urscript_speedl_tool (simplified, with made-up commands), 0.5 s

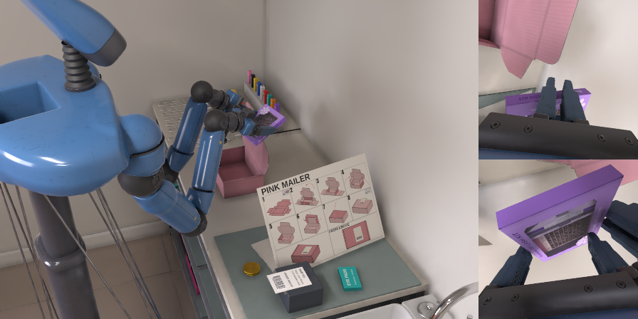R 60 875 1593, 67 38 64, -59 -24 77, 88. L 15 887 1674, 68 60 41, 52 -80 31, 13. Base. Camera 1238, -1 54 84, 100 2 0

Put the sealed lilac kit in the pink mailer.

right: speedl(in_tool([0.000, 0.000, 0.000, 0.00, 0.00, 0.00]), a=5)
right: rq_move(21)
left: speedl(in_tool([0.000, 0.000, 0.000, 0.00, 0.00, 0.00]), a=5)
left: rq_move(219)
set_base([0.000, 0.010, 0.021])
